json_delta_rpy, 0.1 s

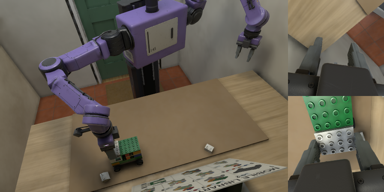R 435 -476 124, 0 0 -100, 95 -31 0, 63. L 396 328 175, 0 0 -100, -95 -30 0, 48. Base. Camera 826 -497 754, -63 31 -71, 53 84 -10

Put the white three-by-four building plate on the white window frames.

{"right": {"position": {"x": -0.2, "y": 0.3, "z": -1.5}, "grip": 0.56}}
